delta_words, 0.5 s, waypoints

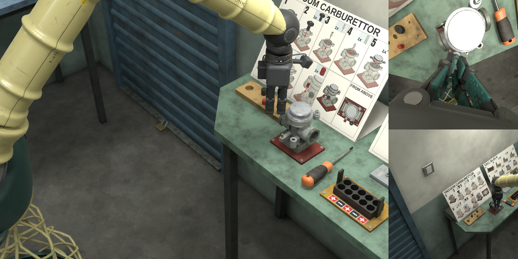R 163 914 1144, -1 100 0, -10 0 -100, 8. Camera 1051, -3 65 76, 100 5 0

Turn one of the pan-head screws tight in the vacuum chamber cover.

R right 3 down 1 away 13 cw 34 open 15
